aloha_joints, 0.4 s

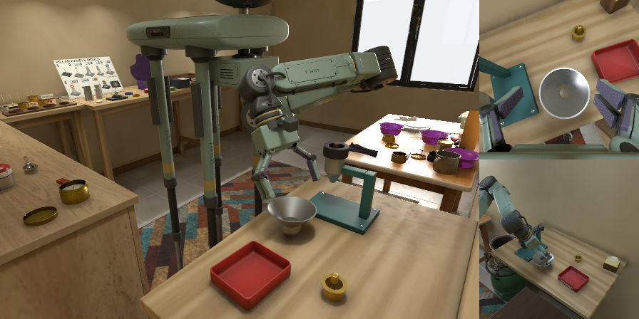R joints -20 113 71 137 92 94 -96, 522 -281 107, 52 -13 -85, -37 -93 -8, 117. Torso joints 518. Camera 814 -797 417, -60 70 -38, 76 65 -2
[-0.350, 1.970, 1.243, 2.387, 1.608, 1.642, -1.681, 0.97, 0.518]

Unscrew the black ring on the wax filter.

[-0.429, 1.942, 1.126, 2.259, 1.437, 1.693, -1.204, 0.62, 0.518]
